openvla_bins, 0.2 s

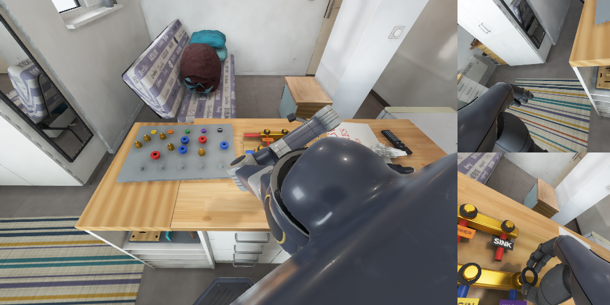R 330 -47 770, 0 67 74, 35 -70 63, 25, tips 15 25 124, 24 66 125, 6 65 125, -10 43 56, -22 42 51. L -509 351 337, 0 67 74, 71 53 -47, 96, tips 15 12 123, 21 -106 124, 4 -106 125, -13 -107 122, -28 -104 102. Base. Head -45 48. Camera 1551, 0 -67 -74

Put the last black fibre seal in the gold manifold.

128 136 137 128 128 128 27 128 127 128 128 129 129 128 128 128 128 128 129 128 128 128 128 128 128 128 128 128 255 128 128 128 128 128 128 128 128 128 128 128 128 128 128 128 128 128 128 128 128
